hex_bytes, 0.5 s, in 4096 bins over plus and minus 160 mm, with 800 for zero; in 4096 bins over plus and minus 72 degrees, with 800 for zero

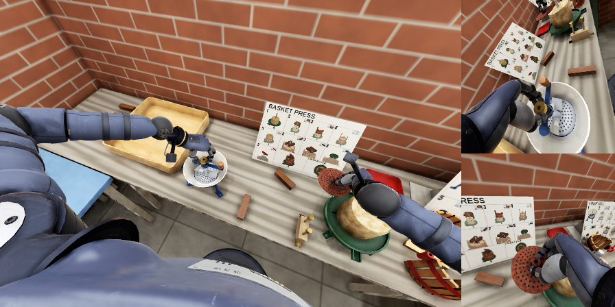R 372 545 271, -20 91 37, 88 0 48, 7, tips 15 32 124, 15 62 125, 7 45 63, -10 43 56, -22 41 51. L -111 588 382, 0 100 0, -97 0 -25, 22, tips 16 -29 124, 25 -66 125, 7 -67 125, -10 -42 56, -22 -42 51. Base. Head 17 55. Camera 1543, 0 82 57, 100 0 0

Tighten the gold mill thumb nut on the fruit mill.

800800800800800800FFF8008008008008008008008008008008008008008008007EF7F07FF7F1803C74EC8800800800800800800800800800800800800800800800800800800800800
